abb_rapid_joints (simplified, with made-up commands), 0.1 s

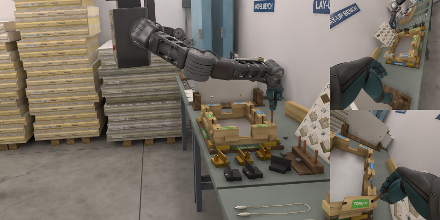R joints 49 63 -60 84 99 -48 -44, 581 -351 196, 4 2 -100, 64 77 4, 0, tips 16 38 124, 24 53 126, 7 53 125, -10 42 58. L joints 68 95 -79 125 101 -45 -28, 411 334 296, 0 0 -100, -64 77 0, 53, tips 15 -13 124, 23 -80 125, 6 -81 126, -10 -40 66. Torso joints 500. Base. Camera -177 -1660 657, 18 94 -30, 98 -21 -6
T_ROB_R: MoveAbsJ [49.2,62.6,-60.4,84.1,99.1,-48.5,-44.0], v10, fine, tool0;
T_ROB_R: g_MoveTo 0.5;
T_ROB_R: Set_thumb [16.2,37.8,124.4];
T_ROB_R: Set_index [23.9,53.5,125.7];
T_ROB_R: Set_middle [6.6,53.1,125.3];
T_ROB_R: Set_ring [-10.0,42.3,57.8];
T_ROB_L: MoveAbsJ [67.6,94.9,-79.2,125.0,101.4,-45.4,-27.5], v10, fine, tool0;
T_ROB_L: g_MoveTo 52.9;
T_ROB_L: Set_thumb [15.0,-12.7,124.1];
T_ROB_L: Set_index [23.3,-80.5,125.5];
T_ROB_L: Set_middle [6.1,-80.6,125.7];
T_ROB_L: Set_ring [-9.9,-40.0,65.9];
Set_torso [500.4];
Set_base [0.0,0.0,0.0];

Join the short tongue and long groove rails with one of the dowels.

T_ROB_R: MoveAbsJ [49.6,61.2,-60.7,82.2,99.3,-50.1,-43.9], v80, fine, tool0;
T_ROB_R: g_MoveTo 0.0;
T_ROB_R: Set_thumb [17.2,44.1,122.5];
T_ROB_R: Set_index [22.9,49.2,124.2];
T_ROB_R: Set_middle [6.5,51.7,124.8];
T_ROB_R: Set_ring [-10.0,42.3,58.3];
T_ROB_L: g_MoveTo 52.4;
T_ROB_L: Set_thumb [15.2,-12.3,124.1];
T_ROB_L: Set_index [23.3,-80.3,125.5];
T_ROB_L: Set_middle [6.2,-80.4,125.7];
T_ROB_L: Set_ring [-9.9,-40.0,66.0];
